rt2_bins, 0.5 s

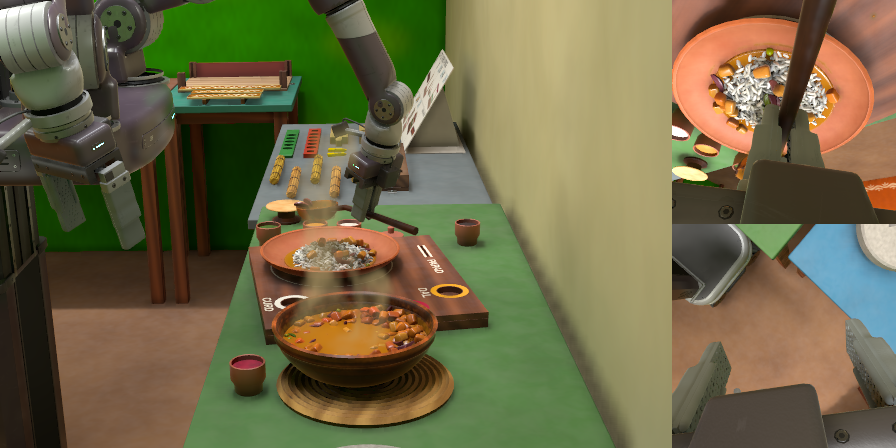R 170 -481 354, 16 22 -96, 79 -61 -1, 94. L 462 205 158, -23 25 -94, -71 -70 -1, 10. Base. Camera 465 -1530 685, -3 95 -30, 100 2 -2

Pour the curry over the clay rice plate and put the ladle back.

0 128 128 128 128 128 128 0 107 174 130 125 130 191 255 128 128 128
